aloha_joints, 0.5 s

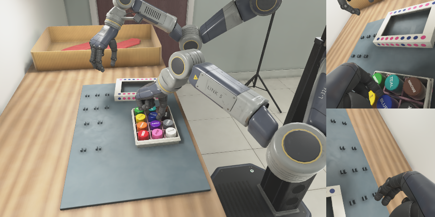R joints 21 58 -21 63 43 -88 -35, 644 -216 112, 0 -1 -100, 76 65 0, 39, tips 15 20 124, 24 74 125, 6 74 125, -10 41 66, -21 39 60. L joints 33 61 -80 96 53 -65 13, 505 24 51, 0 0 -100, -71 70 1, 15, tips 15 -26 124, 15 -67 125, 7 -45 63, -10 -42 56, -22 -41 51. Torso joints 520. Base. Camera 591 648 513, -15 -80 -57, -99 17 3
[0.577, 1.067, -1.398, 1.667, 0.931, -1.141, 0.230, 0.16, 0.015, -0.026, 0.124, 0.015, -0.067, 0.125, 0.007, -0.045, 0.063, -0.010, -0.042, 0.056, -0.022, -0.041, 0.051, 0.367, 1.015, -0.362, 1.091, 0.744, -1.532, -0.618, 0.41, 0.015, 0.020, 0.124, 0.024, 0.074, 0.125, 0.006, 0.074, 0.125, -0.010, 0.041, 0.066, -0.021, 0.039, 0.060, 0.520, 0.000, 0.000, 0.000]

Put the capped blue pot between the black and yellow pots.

[0.581, 1.060, -1.403, 1.667, 0.924, -1.136, 0.228, 0.25, 0.015, -0.019, 0.124, 0.015, -0.073, 0.125, 0.007, -0.044, 0.068, -0.010, -0.040, 0.060, -0.022, -0.041, 0.054, 0.368, 1.015, -0.362, 1.092, 0.744, -1.532, -0.618, 0.40, 0.015, 0.020, 0.124, 0.024, 0.073, 0.125, 0.006, 0.073, 0.125, -0.010, 0.041, 0.066, -0.021, 0.039, 0.060, 0.520, 0.000, 0.000, 0.000]
